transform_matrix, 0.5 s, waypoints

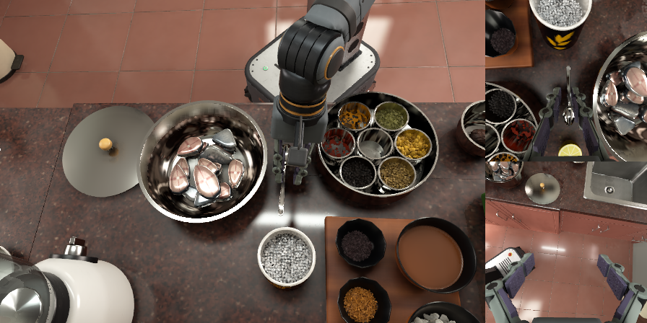R 628 -228 322, 35 32 -88, 78 -62 8, 106. L 566 448 57, 31 17 -93, 67 -74 9, 18. Camera 722 603 634, -18 -36 -92, -75 65 -11
right matrix: 0.522 0.779 0.349 0.628 0.712 -0.623 0.324 -0.228 0.469 0.079 -0.879 0.322; gripper: 0.106
left matrix: 0.675 0.667 0.314 0.566 0.651 -0.740 0.172 0.448 0.347 0.088 -0.934 0.057; gripper: 0.018

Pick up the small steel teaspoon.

right matrix: 0.521 0.778 0.350 0.629 0.712 -0.623 0.324 -0.228 0.470 0.080 -0.879 0.322
left matrix: 0.676 0.669 0.310 0.585 0.652 -0.739 0.170 0.456 0.343 0.087 -0.935 0.018
